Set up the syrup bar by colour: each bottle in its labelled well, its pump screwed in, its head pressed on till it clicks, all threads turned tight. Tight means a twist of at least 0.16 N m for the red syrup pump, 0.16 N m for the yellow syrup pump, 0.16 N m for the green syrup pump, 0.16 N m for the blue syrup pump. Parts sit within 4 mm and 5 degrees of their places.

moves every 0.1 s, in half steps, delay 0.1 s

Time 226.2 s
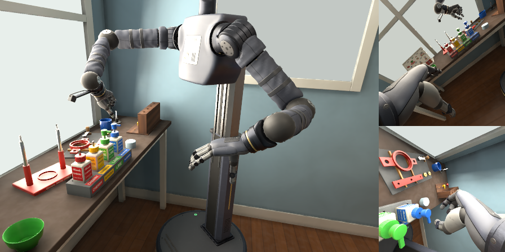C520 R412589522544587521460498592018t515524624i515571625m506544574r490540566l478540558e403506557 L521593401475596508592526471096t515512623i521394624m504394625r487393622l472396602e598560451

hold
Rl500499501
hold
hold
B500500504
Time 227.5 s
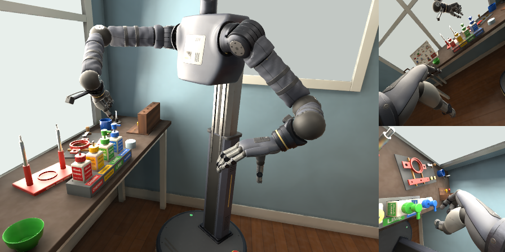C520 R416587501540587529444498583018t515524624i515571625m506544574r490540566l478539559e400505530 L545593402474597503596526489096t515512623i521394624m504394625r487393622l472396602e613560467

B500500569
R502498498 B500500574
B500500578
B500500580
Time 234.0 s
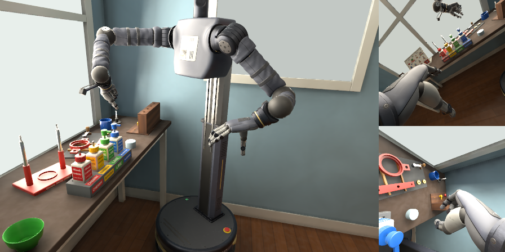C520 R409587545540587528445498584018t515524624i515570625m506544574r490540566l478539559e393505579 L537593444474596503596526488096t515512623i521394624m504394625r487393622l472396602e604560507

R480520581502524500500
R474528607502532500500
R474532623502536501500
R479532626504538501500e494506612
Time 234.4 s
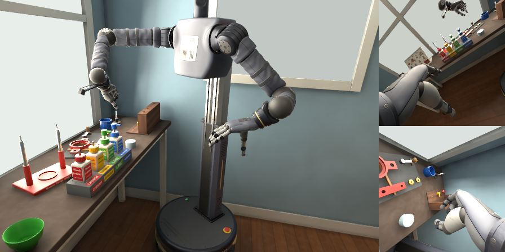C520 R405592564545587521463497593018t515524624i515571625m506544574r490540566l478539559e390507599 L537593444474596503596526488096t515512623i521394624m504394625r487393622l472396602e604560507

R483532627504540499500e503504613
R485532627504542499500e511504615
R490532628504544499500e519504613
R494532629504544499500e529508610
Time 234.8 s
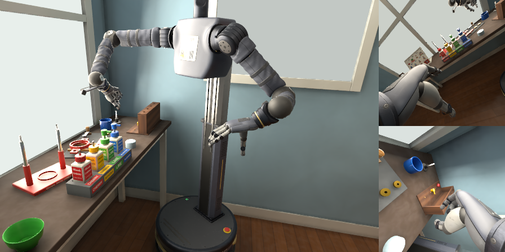C520 R401599591550586509493494600018t515524624i515571625m506544574r490540566l478539559e392508624 L537593444474596503596526488096t515512623i521394624m504394625r487393622l472396602e604560507

R500534628504544499500e539516612
R504534629504544499500e546514604
R511534629503542497500e549512593
R516532628503540497500e551506582
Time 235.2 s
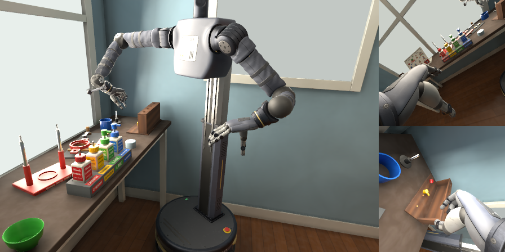C520 R401607619551586493526492596018t515524624i515571625m506544574r490540566l478539559e401511646 L537593444474596503596526488096t515512623i521394624m504394625r487393622l472396602e604560507

R522532626504540499500e545498567
R526532625502542500500e542496556
R532532622501544498500e537498544
R538534623503544497500
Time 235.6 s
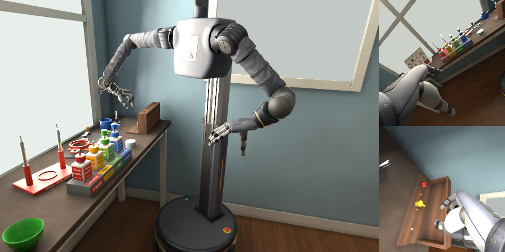C520 R407614645548585479555490583018t515524624i515570625m506544574r490540566l478539559e410511659 L537593444474596503596526488096t515512623i521394624m504394625r487393622l472396602e604560507

R541538620501542498500
R544542613501538498500
R538550590501532498500e500544490
R532556564502526500500e498562484
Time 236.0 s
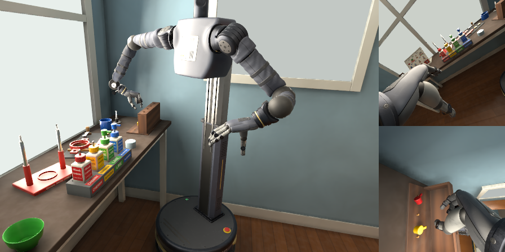C520 R415623670542584466577487563018t515524624i515571625m506544574r490540566l478539559e412516659 L537593444474596503596526488096t515512623i521394624m504394625r487393622l472396602e604560507

R525556535502516500500e502562483
R513546511
R506526501
hold
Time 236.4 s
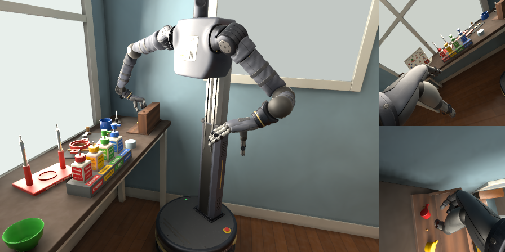C520 R419634676539584462583486555018t515524624i515571625m506544574r490540566l478539559e412527656 L537593444474596503596526488096t515512623i521394624m504394625r487393622l472396602e604560507

hold
hold
hold
R502516500
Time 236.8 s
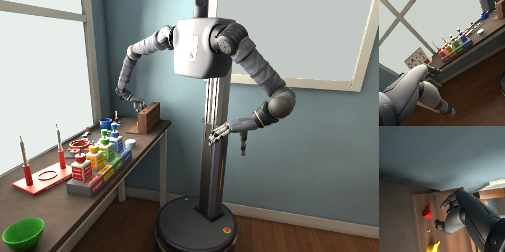C520 R419634676539584463582486555018t515524624i515571625m506544574r490540566l478539559e412527656 L537593444474596503596526488096t515512623i521394624m504394625r487393622l472396602e604560507

R503530497498500499500
R505536495
R503532497500500500500
R503530497
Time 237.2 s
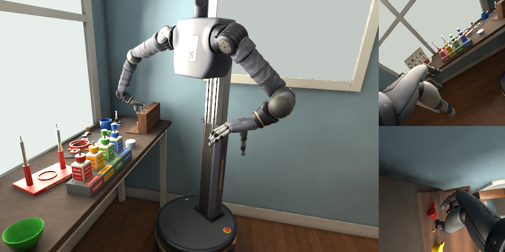C520 R420641676539584462582486555018t515524624i515570625m506544574r490540566l478539559e413535653 L537593444474597503596526488096t515512623i521394624m504394625r487393622l472396602e604560507

R503526497e513532495
R503516497
hold
hold
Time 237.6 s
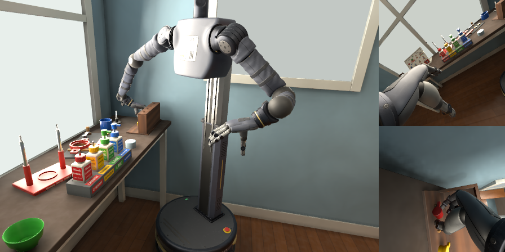C520 R421644675539584462582486555018t515524624i515571625m506544574r490540566l478539559e415539652 L537593444474596503596526488096t515512623i521394624m504394625r487393622l472396602e604560507

hold
R500500500t500507500i500493500
Rt500511500i500489500
Ri500489500
Rt501502499i501497499
Rt501506498i501493497m500500498r500500498l501501498
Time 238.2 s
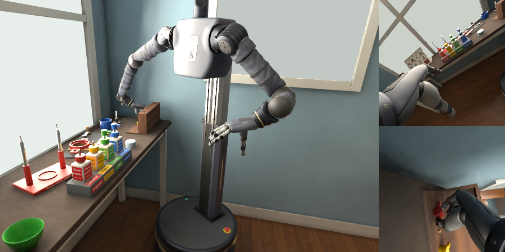C520 R421644675539584462582486555009t514530625i515564626m506544574r490540566l478539559e415539652 L537593444474596503596526488096t515512623i521394624m504394625r487393622l472396602e604560507

R500502498t502512496i502488495m500500497r500500497
Rl501501497
Rt501514496i502488496m500500497r500500497
Ri502488497m500500497r500500497l500500498
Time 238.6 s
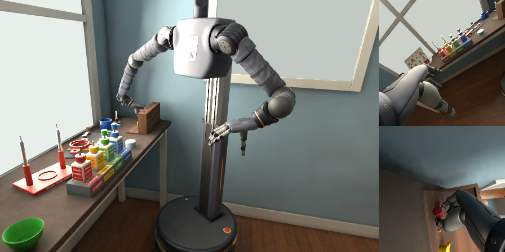C520 R421644675539584462582486555008t515530624i515563625m506544572r490540563l479540557e415539652 L537593444474596503596526488096t515512623i521394624m504394625r487393622l472396602e604560507

Rm500500497l500500498
R500494500m500500497r500500497l500500498
R500482500
R499466502t502512497m500500497r500501497l500501498
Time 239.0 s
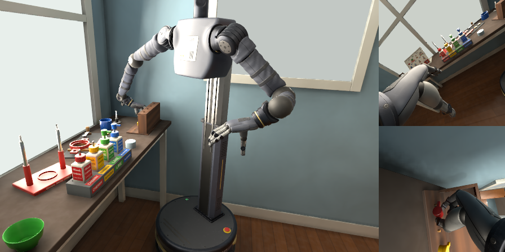C520 R421644675539584462582486555008t515531624i516563625m506544568r490540560l479540554e414537653 L537593444474596503596526488096t515512623i521394624m504394625r487393622l472396602e604560507

R497454505
R495450505m500500497r500501498l500501498
R495454503
R497466503m500501498r500501498l500501498
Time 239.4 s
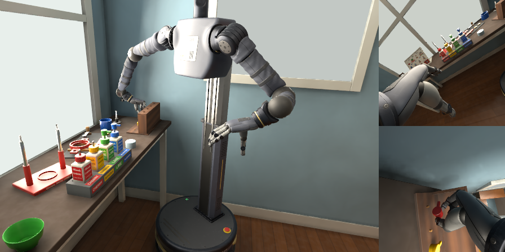C520 R420634676539584462582486555008t515531624i516563625m506544565r490541558l478541552e413526658 L537593444474596503596526488096t515512623i521394624m504394625r487393622l472396602e604560507

R499484502
hold
hold
hold
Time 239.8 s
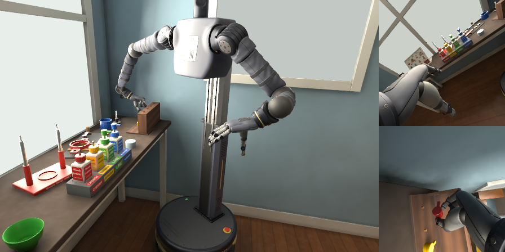C520 R419631676539584462582486555009t515531624i516563625m506545563r490542556l478542551e413524659 L537593444474596503596526488096t515512623i521394624m504394625r487393622l472396602e604560507

hold
hold
Re511502510
hold
Re513504513
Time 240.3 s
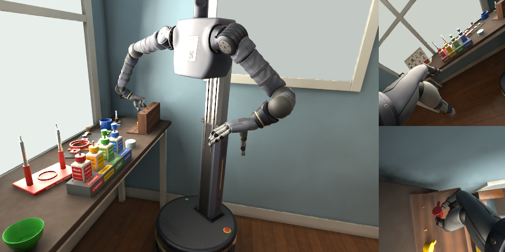C520 R420631676539584462582486555009t515531624i516563625m506545563r490542556l478542551e415524660 L537593444474596503596526488096t515512623i521394624m504394625r487393622l472396602e604560507

hold
Re513504511
hold
Re515506511
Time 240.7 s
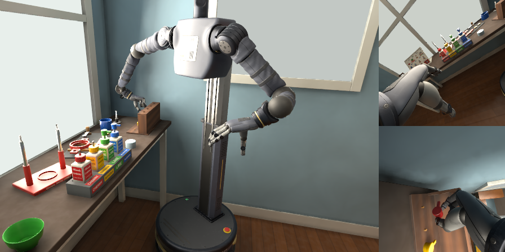C520 R420631676539584462582486555009t515531624i516563625m506545563r490542556l478542551e417525662 L537593444474596503596526488096t515512623i521394624m504394625r487393622l472396602e604560507

hold
Re515506511
Re517508512
hold
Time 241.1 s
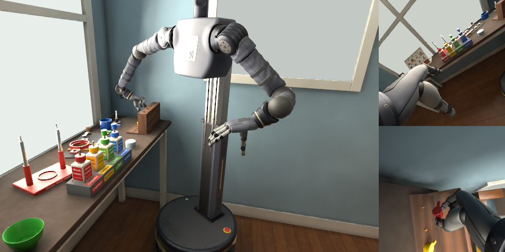C520 R420631676539584462582486555009t515531624i516563625m506545563r490542556l478542551e420527665 L537593444474596503596526488096t515512623i521394624m504394625r487393622l472396602e604560507

Re514506509
Re519510512
Re519510512
Re519510510
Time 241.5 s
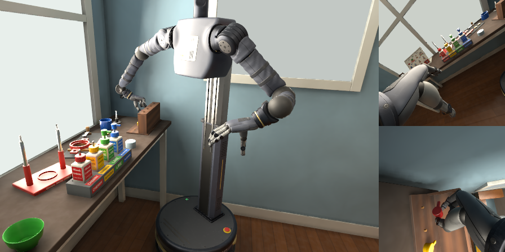C520 R419631676539584462582486555009t515531624i516563625m506545563r490542556l478542551e424528667 L537593444474596503596526488096t515512623i521394624m504394625r487393622l472396602e604560507

Re519512510
Re521514509
Re523516509
R500484500
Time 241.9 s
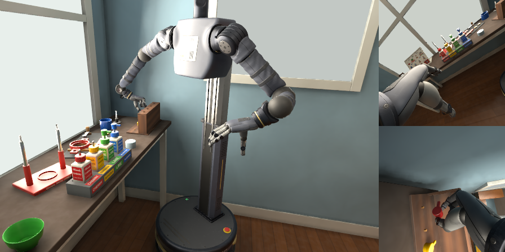C520 R420631676539584462582486555009t515531624i516563625m506545563r490542556l478542551e428531669 L537593444474596503596526488096t515512623i521394624m504394625r487393622l472396602e604560507

R498460499
R483436490502496501500
R468422477505488503500
R456432463508470508500
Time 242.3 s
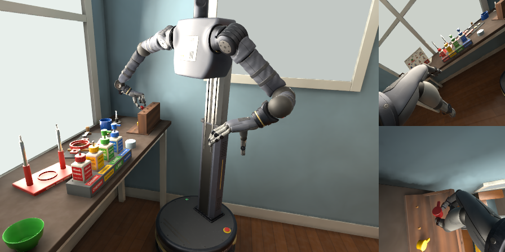C520 R416619674539585465580486558008t515531624i516563625m506545563r490542556l478542551e422516669 L537593444474596503596526488096t515512623i521394624m504394625r487393622l472396602e604560507

R452456454512450514500
R449476451512442516500
R447490451510444516500
R444498454509448519500e531548527
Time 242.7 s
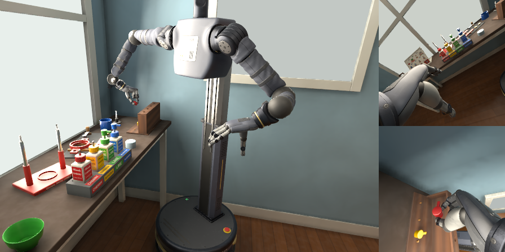C520 R405613665539591489553488584008t515531624i516563625m506545563r490542556l478542551e415505664 L536593444474597503596526488096t515512623i521394624m504394625r487393622l472396602e604560507

R440502455507446521500e544576530
R434506450506444523500
R425510436504440526500
R419510427502438526500
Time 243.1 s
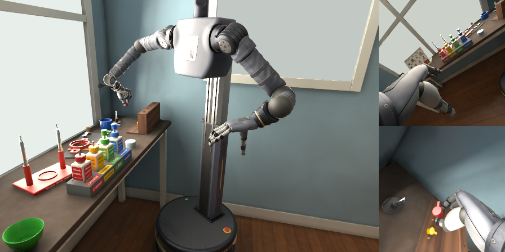C520 R390614654524597506516490598008t515531624i516563625m506545563r490542556l478542551e422521667 L537593444474596503596526488096t515512623i521394624m504394625r487393622l472396602e604560507

R422510424498436525500
R431510428496434526500
R443510434492434525500
R452512436489436523500
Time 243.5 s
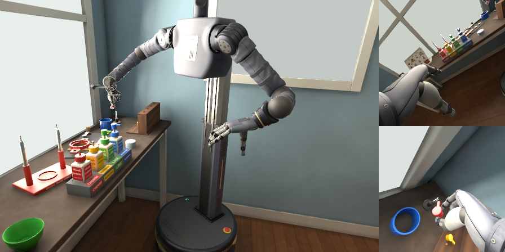C520 R374615639501600509470491595008t515531624i516563625m506545563r490542556l478542551e422528665 L537593444474597503596526488096t515512623i521394624m504394625r487393622l472396602e604560507

R462512437487436522500
R470512437484436520500
R479512439482434519500
R486512442481434517500
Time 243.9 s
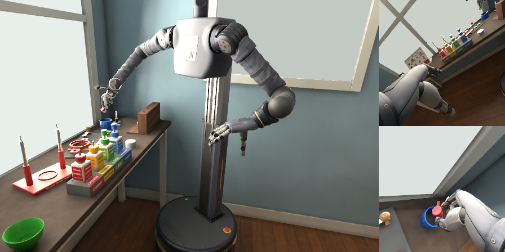C520 R365617624484599494431493572008t515531624i516563625m506545563r490542556l478542551e422525666 L537593444474596503596526488096t515512623i521394624m504394625r487393622l472396602e604560507

R497514443479436513500
R507514443476436510500
R520512446475434508500
R529512450477434506500
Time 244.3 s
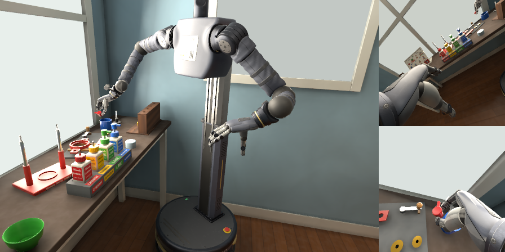C520 R366619610483594470406494533008t515531624i516563625m506545563r490542556l478542551e422519668 L537593444474596503596526488096t515512623i521394624m504394625r487393622l472396602e604560507

R541512455476434502500
R552512459475436498500
R562514467476442494500e566544534
R562512477480448493500e622594545
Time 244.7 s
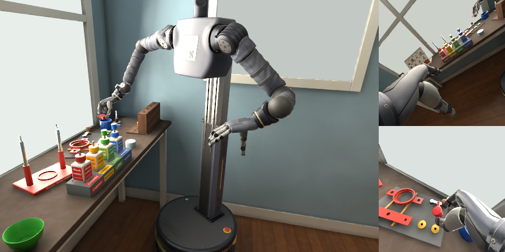C520 R377620599503586449401496487008t515531624i516563625m506545563r490542556l478542551e428521672 L536593444474597503596526488096t515512623i521394624m504394625r487393622l472396602e604560507

R565512488484448492500e650620532
R580510489483442490500e629612504
R590508480479438489500e579584485
R589508476478436485500
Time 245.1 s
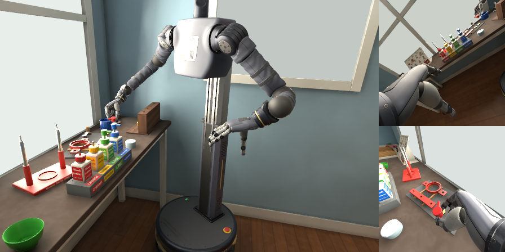C520 R395622595531578446414498448008t515531624i516563625m506545563r490542556l478542551e452543674 L537593444474596503596526488096t515512623i521394624m504394625r487393622l472396602e604560507

R581514476479434482500
R571522481483434479500
R562530485487442479500
R549536488491454481500
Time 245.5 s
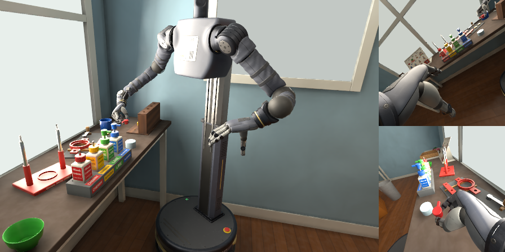C520 R412626591564565459447499415008t515531624i516563625m506545563r490542556l478542551e446551666 L537593444474597503596526488096t515512623i521394624m504394625r487393622l472396602e604560507

R538546489495468489500
R529558493
R522562497501496498500
R512556499e508536465
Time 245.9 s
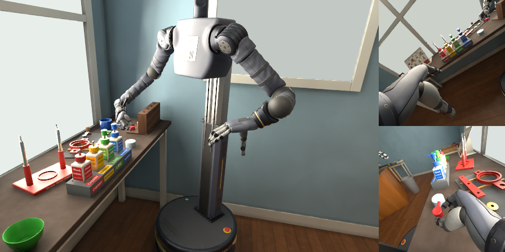C520 R419637590573560467459500409008t515531624i516563625m506545563r490542556l478542551e443560658 L537593444474596503596526488096t515512623i521394624m504394625r487393622l472396602e604560507

R504540499
R500520500
hold
hold
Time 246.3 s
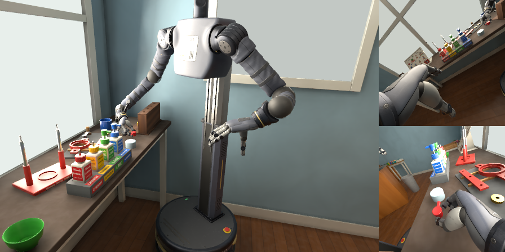C520 R419643590573560468459500409008t515531624i516563625m506545563r490542556l478542551e444563654 L537593444474597503596526488096t515512623i521394624m504394625r487393622l472396602e604560507

R500508500502500508500
R500518500503500512500
R502520500502500510500
R502518500
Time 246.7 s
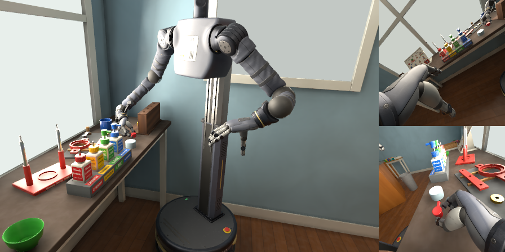C520 R419646590569565468460499409008t515531624i516563625m506545563r490542556l478542551e445564654 L537593444474596503596526488096t515512623i521394624m504394625r487393622l472396602e604560507

R500516500
R498512500
R500508498
hold
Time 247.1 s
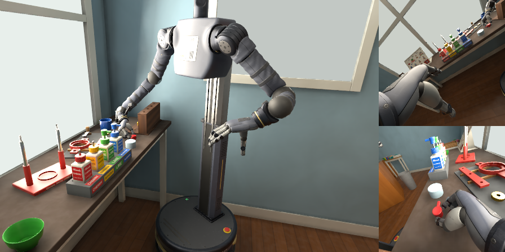C520 R419649590569565469460499409008t515531624i516563625m506545563r490542556l478542551e445565652 L537593444474596503596526488096t515512623i521394624m504394625r487393622l472396602e604560507

R500500500
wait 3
Rt500506498i501494498
Rt501500500i500499500
Rt500498500i500502500
Rt500497500i500503500
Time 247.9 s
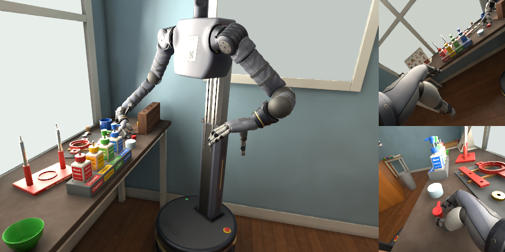C520 R419648590569565469460499409010t516530624i515564625m506545563r490542556l478542551e445565651 L537593444474596503596526488096t515512623i521394624m504394625r487393622l472396602e604560507

Rt500497500i500504500
Rt500494500i500506500m500499503r500499502l500499501
Rt500494500m500499506r500499506l501497503
Ri500504500m500498507r500499505l500499504
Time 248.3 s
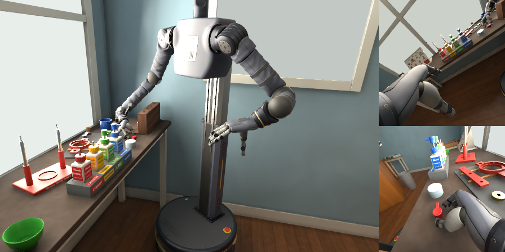C520 R419648590569565469460499409017t516525624i515570625m506545565r490541557l478541551e445565652 L537593444474596503596526488096t515512623i521394624m504394625r487393622l472396602e604560507

Rm500499507l500499503
Rm500500505r500500502l501499506
Rr500500502
hold
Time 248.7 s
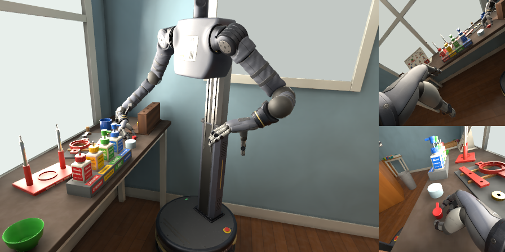C520 R419648590569565469460499409021t515522624i515572625m506543573r490541562l479539557e445565652 L537593444474596503596526488096t515512623i521394624m504394625r487393622l472396602e604560507

R495498503m500500501r500500502l500500502
R485496508r500500502
R480492509
R480486509r500500502
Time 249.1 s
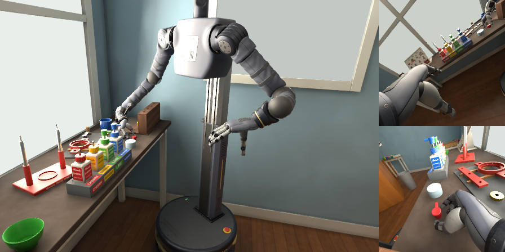C520 R417648591569565469460499409021t515522624i515573625m506543574r490541565l479539560e443565651 L537593444474596503596526488096t515512623i521394624m504394625r487393622l472396602e604560507

R481468509
R483446508
R487438505
R493448504
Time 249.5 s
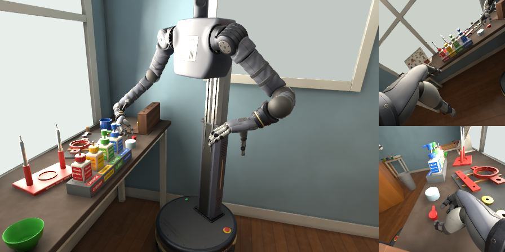C520 R413639592569565469460499409021t515522624i515573625m506543574r490541566l479539560e442559657 L537593444474596503596526488096t515512623i521394624m504394625r487393622l472396602e604560507

R497468503
R498486500
hold
hold
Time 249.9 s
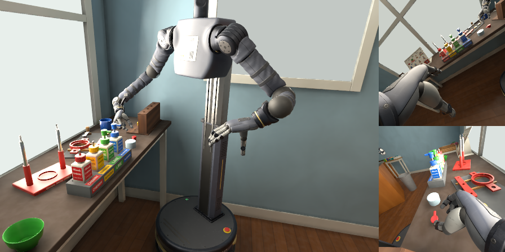C520 R412633593569565469460499409021t515522624i515573625m506543574r490541566l479539560e441556660 L537593444474596503596526488096t515512623i521394624m504394625r487393622l472396602e604560507

hold
Rt500499501i500502501m500500501
Rt499492502i501510502m499501512
Rt499480502i502520501m498511532
Rt500472499i506527499m498539547
Rt501475497i506523497m500559538
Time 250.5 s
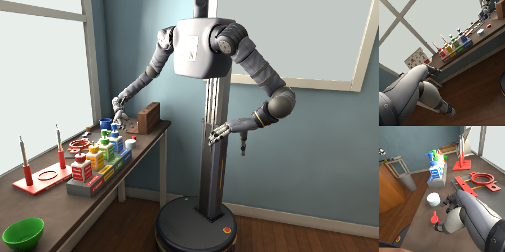C520 R413633593569565469460499409044t514508626i517587627m505547597r490541566l479539560e441556660 L537593444474596503596526488096t515512623i521394624m504394625r487393622l472396602e604560507

Ri506513497m502547518
Rt500493498m502528502
Rm501511499
hold
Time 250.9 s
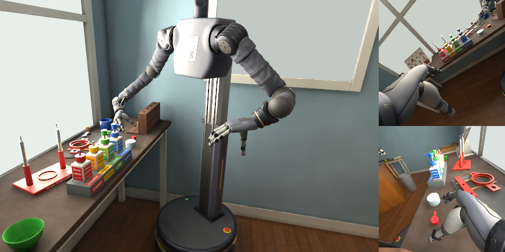C520 R412633593569565469460499409096t515488623i524605624m506604625r490541566l479539560e441556660 L537593444474596503596526488096t515512623i521394624m504394625r487393622l472396602e604560507

hold
hold
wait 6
R500500498502490501500t500513501i500487501m500491500
R500500498503476505500t500517501i500484501m500488500
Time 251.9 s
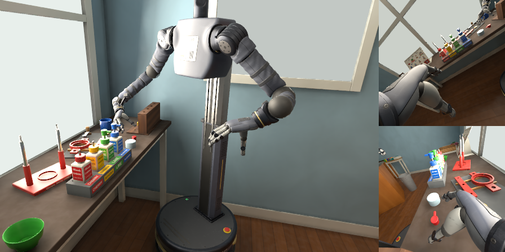C520 R413633593569565469460499408096t515488623i524605624m506606625r490541566l479539560e440556659 L537593444474596503596526488096t515512623i521394624m504394625r487393622l472396602e604560507

R501498494502458508500t500515501i500486501m500488500
R502498491502446510500t500513500i500488500m500488500e455510459
R502498489501438512500t500514500i500488500m500488500
R506498490501434512500t500513500i500489500m500488500
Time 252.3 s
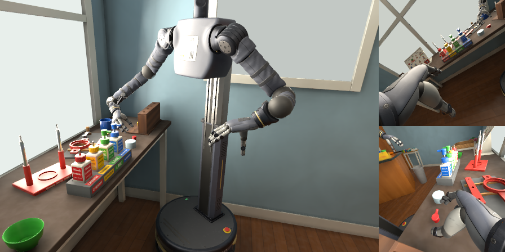C520 R413633592571570494493499400065t515508624i524585626m506590625r490541566l479539560e431558652 L537593444474597503596526488096t515512623i521394624m504394625r487393622l472396602e604560507

R506496490499434513500t500511500i500488500m500488500
R508496492497434513500t500508500i500495500m500488500
R508498492495434512500t500502500i500495500m500495500
R508498492494434510500t500502500m500495500
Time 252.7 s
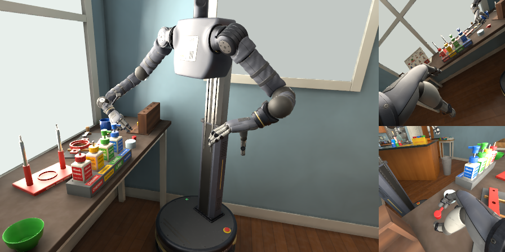C520 R414633592556578529547499412038t515521624i524574625m506574625r490541566l479539560e423558642 L537593444474597503596526488096t515512623i521394624m504394625r487393622l472396602e604560507

R508496492494434510500i500497500m500499500l500500499
R511496493492434510500t500507499i500495499m500496499r500500498l500501498
R511498495490436509500t500501500i500499500m500499500r500499500l500501500
R512498497489436507500i500501500m500499500l500500501
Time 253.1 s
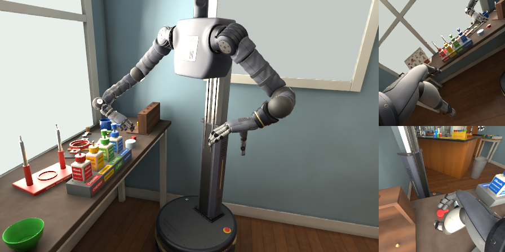C520 R415633591534582545580500440031t515524624i524569625m506572625r490541565l479539559e419559635 L537593444474597503596526488096t515512623i521394624m504394625r487393622l472396602e604560507

R512498497489434505500r500500501
R510498498488434503500e497506478
R510498498488436503500e489498482
R510498498488436501500e482488486
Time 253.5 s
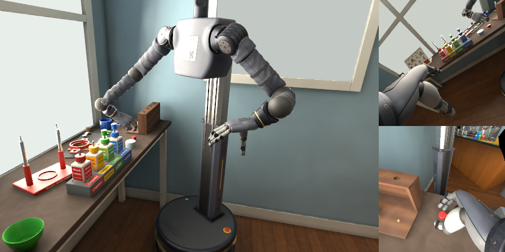C520 R416633591508587548599499485034t515523624i524571625m506572625r490540566l479539560e417559631 L537593444474597503596526488096t515512623i521394624m504394625r487393622l472396602e604560507

R508498500487434499500e485490489
R508498500489434497500e483488490
R509498502489436497500e479484491
R507498502488436495500
